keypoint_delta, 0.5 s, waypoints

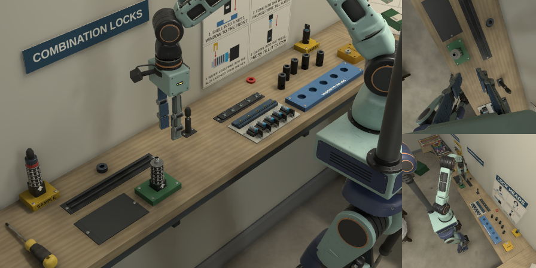R -79 990 1347, -1 100 0, -57 0 82, 44. Base. Camera 1154, 0 60 80, 100 0 0

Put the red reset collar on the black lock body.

R601499678464500488520501510
